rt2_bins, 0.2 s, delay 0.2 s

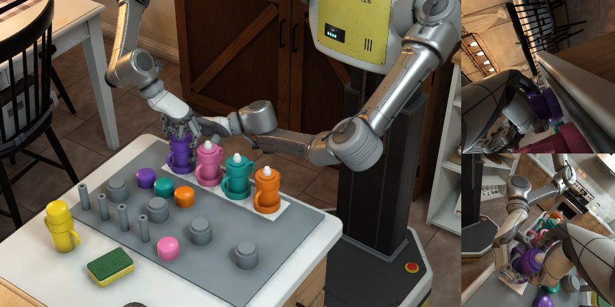R 555 -244 113, 0 0 -100, -18 98 0, 53, tips 13 14 134, 27 84 135, 7 84 136, -12 46 60. L 549 -246 54, 94 -12 -33, 13 99 0, 55, tips 12 -14 134, 24 -84 135, 7 -85 136, -11 -84 132. Base. Camera 1700 908 1366, -59 -51 -63, -63 77 -3

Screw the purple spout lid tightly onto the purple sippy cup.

0 127 128 134 128 128 128 91 127 122 129 127 136 128 128 135 128 128 127 132 128 128 128 128 128 128 89 127 133 128 128 120 128 128 121 128 128 123 128 128 128 128
